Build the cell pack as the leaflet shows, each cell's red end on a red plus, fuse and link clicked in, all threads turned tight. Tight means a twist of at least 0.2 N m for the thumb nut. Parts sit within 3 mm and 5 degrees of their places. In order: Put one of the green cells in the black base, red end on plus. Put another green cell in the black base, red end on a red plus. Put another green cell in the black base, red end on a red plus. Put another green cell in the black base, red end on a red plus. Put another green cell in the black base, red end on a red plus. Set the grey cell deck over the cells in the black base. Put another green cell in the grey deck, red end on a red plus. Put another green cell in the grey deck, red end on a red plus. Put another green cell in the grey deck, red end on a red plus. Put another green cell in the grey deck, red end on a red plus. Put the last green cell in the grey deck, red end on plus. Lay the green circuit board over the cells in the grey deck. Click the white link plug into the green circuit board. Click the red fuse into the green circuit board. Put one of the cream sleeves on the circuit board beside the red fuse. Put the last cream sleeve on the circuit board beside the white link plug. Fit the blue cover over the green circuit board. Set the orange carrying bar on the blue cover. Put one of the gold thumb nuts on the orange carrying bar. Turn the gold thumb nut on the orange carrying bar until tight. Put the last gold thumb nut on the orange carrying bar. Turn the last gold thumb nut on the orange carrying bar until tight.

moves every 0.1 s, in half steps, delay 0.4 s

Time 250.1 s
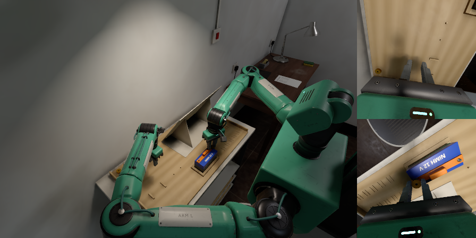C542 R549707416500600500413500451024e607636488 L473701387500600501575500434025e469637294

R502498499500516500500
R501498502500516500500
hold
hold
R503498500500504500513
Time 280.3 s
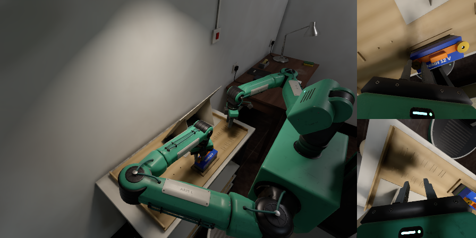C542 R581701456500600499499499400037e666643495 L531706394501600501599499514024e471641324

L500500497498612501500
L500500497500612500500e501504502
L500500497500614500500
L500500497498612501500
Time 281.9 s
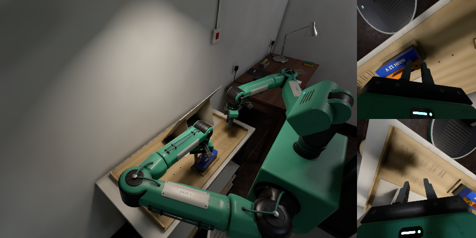C542 R581701456500600499499499400037e666644495 L531706394500600500400500499024e471645324

hold
L500498497500476500510
L500498497500450500500e500490500
L502498499500422500500
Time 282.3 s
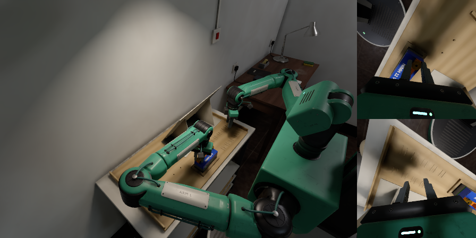C542 R581701456500600499499499400037e666644495 L531707394500600500405500530024e471646324

L502498499501400502500
L500500497501390502500
L500498497503388500500
L500498497502388499500e499492496
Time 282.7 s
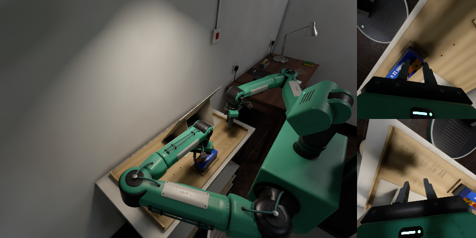C542 R581701456500600499499499400037e666644495 L531706394500600500401500513034e471645324

L500498497502388499500
L500498497500390500500
L500498497500388500500
L500498497500390500500e501494502
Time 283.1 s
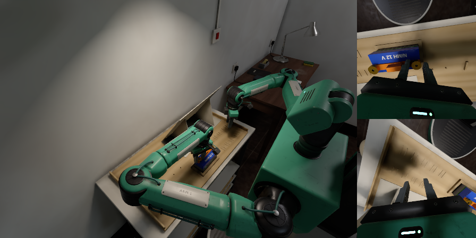C542 R581701456500600499499499400037e666644495 L531706394500600500420500441034e471645325

L500498497501388502500
L502498499501388502500
L502500499502388499500
L499500498502390499500e499492496
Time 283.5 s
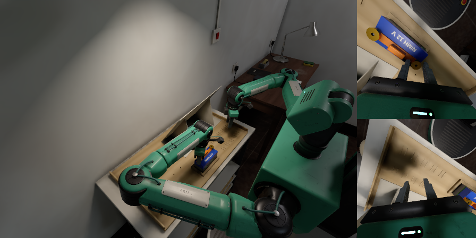C542 R581701456500600499499499400037e666644495 L531706394500600500489500401034e471643324

L499498498500388500500
L500498497500388500500
L502498496503388500500
L500498497503388500500e500492497
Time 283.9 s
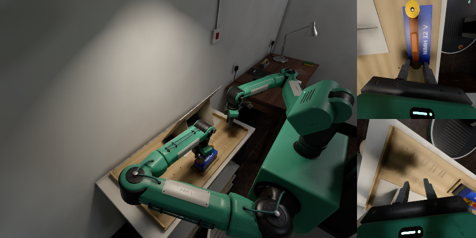C542 R581701456500600499499499400037e666644495 L531706394500600500565500424034e471643325

L500498497500388500500
L502498499500388500500
L502500499502388499500
L500500497502388499500e500492497
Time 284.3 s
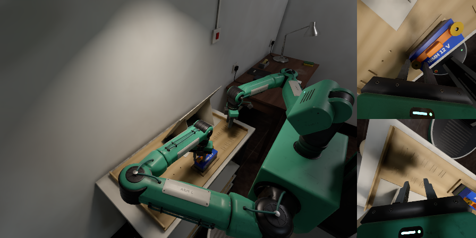C542 R581701456500600499499499400037e666644495 L531706394500600500600500496034e471641324

L499498496502388499500
L500496497501388502500
L500498497501392502500
L502500499502412499500
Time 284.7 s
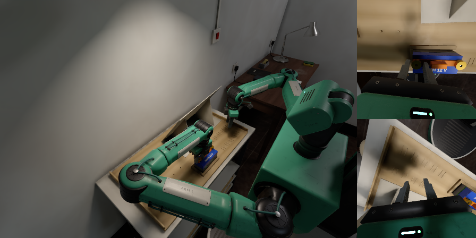C542 R581701456500600499499499400037e666644495 L531706395500600500571500570034e471640325

L500500497502436499500e501496502
L500498497500466500500
L500498497500488500500
hold
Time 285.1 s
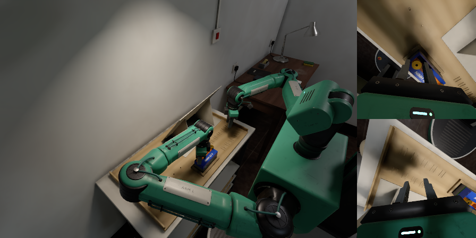C542 R581701456500600499499499400037e666644495 L531706394500600500507500600034e472638325

hold
L500498497500524500484
L500498497500550500500
L500498497500578500500
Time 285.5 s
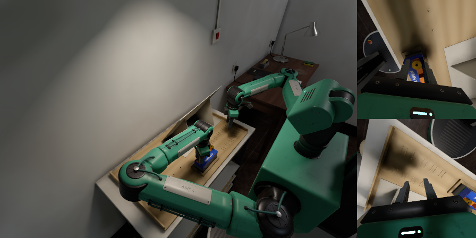C542 R581701456500600499499499400037e666643495 L531706394500600500468500595034e472637325

L500498497500598500500e501508502
L500500497500608500500
L500500497500612500500
L500500497498614501490e501504504
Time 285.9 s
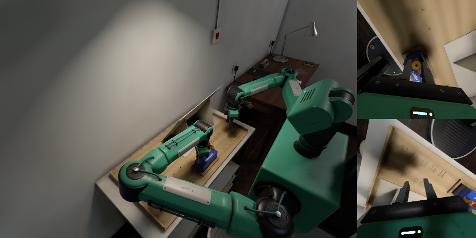C542 R581701456500600499499499400037e666643495 L531706394500600500485500599025e471638325

L500500497498612501500
L500500497498612501500
L500500497498612501500
L500500497498612501500e501506504
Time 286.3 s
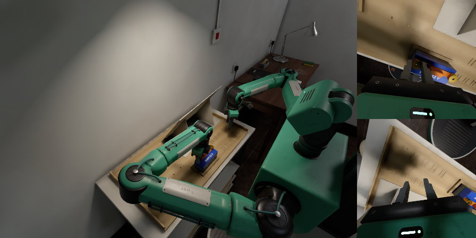C542 R581701456500600499499499400037e666644495 L531706394500600500557499582024e471640324

L500500497498612501500
L500500497498612501500
L500500497498614501500e501504504
L500500497498614501500
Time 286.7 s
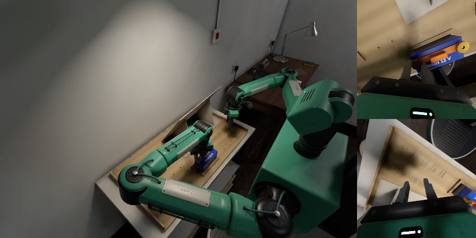C542 R581701456500600499499499400037e666643495 L531706394501600500599499514024e471641324

L500500497500612500500
L500500497500610500500e500504500
L500500497500612500500
L500500497500612500500
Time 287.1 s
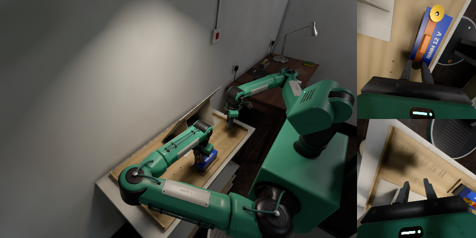C542 R581701456500600499499499400037e666644495 L531706394501600500578499437024e471642324

L499500498498612501500e500506503
L499500498498612501500
L500500497498612501500
L500500497498612501500e499500498
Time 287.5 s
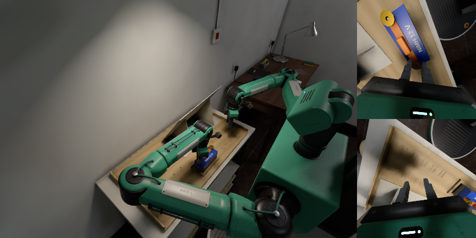C542 R581701456500600499499499400037e666644495 L531706394500600500507500400024e471643324

L500500497498612501500
L500500497498612501500
L500500497500608500500
L500498497500476500500e499498498
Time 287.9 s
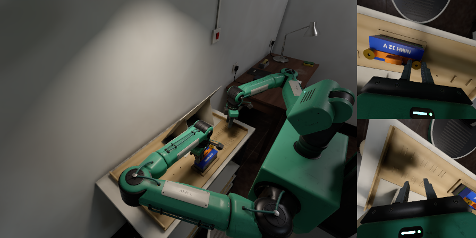C542 R581701456500600499499499400037e666643495 L531706394500600500431500427024e471645324

hold
hold
hold
hold
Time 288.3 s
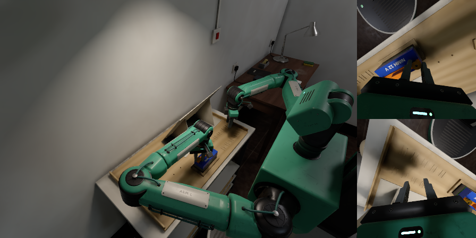C542 R581701456500600499499499400037e666644495 L531707394500600500400500498024e471645324

L499498498501506502500
L499498498501512502500
L500498497500516500500
L500498497500516500500
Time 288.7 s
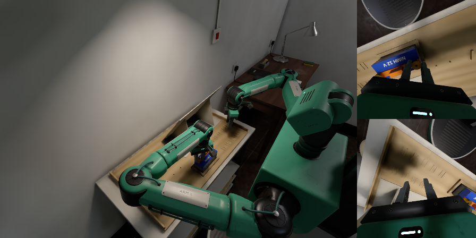C542 R581701456500600499499499400037e666644495 L531707394500600500404500471024e471644324

L500498497500512500500
hold
hold
L500498497500504500513
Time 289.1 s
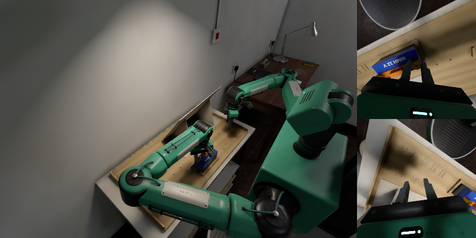C542 R581701456500600499499499400037e666644495 L531707394500600500403500476024e471645324

hold
hold
hold
hold
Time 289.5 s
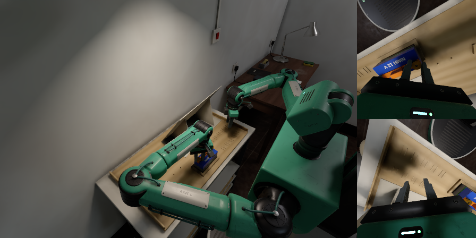C542 R581701456500600499499499400037e666644495 L531707394500600500402500480024e471645324

hold
L501482492500490500523
L500462484501476502500
L498452463501458502500
L495450444500442500500
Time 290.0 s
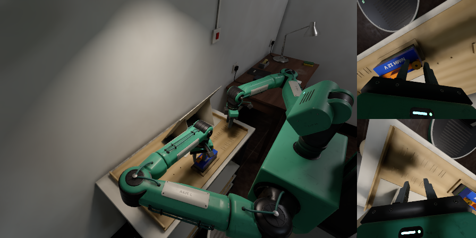C542 R581701456500600499499499400037e666644495 L531706394500600500402500482037e471645324

L493452435502432499500e494466437
L490456435502430499500
L487460435500428500500
L485460435500428500500
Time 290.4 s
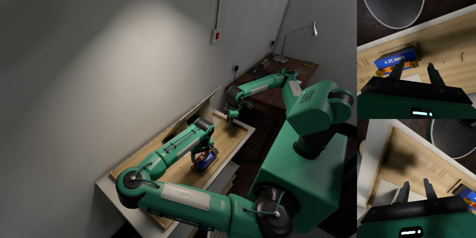C542 R581701457500600499499499400037e666644495 L530699389499600500408499460060e470641321

L483460436500434500500
L483464436500440500500e506478422
L486476446499454498500e507482434
L490488459499472498500
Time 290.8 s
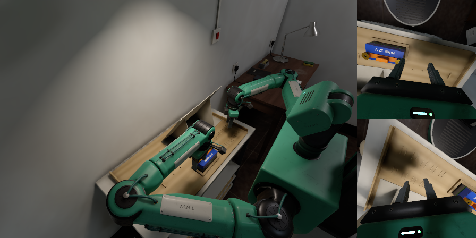C542 R581701456500600499499499400037e666644495 L528690376499600500441500419060e469635306

L493496480500486500500
hold
L502498499
hold
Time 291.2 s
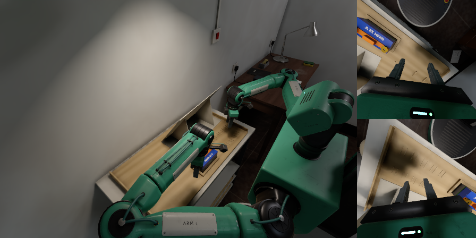C542 R581701456500600499499499400037e666644495 L525684365500600500474500403060e470630290

hold
hold
hold
hold
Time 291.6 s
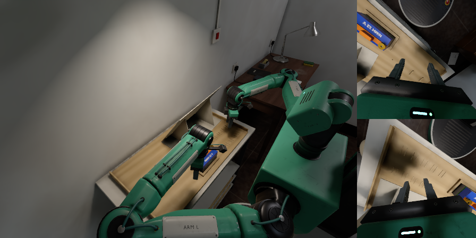C542 R580701456500600499499499400037e666644495 L524683362500600500480500402060e471630287

hold
hold
hold
hold
